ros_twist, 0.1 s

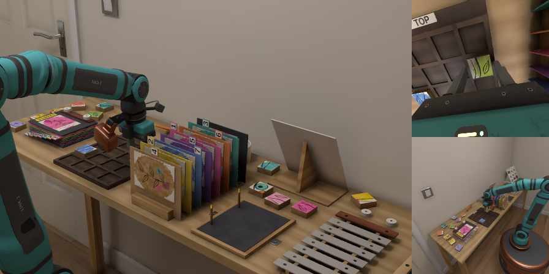R 500 -4 41, 10 -2 -99, -19 -98 0, 60. Camera -798 -1003 817, 79 47 -40, 51 -86 0

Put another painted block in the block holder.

twist: {linear: {x: 0.119, y: 0.098, z: 0.038}, angular: {x: 0.01, y: -0.10, z: 0.04}}
gripper: {position: 0.060}
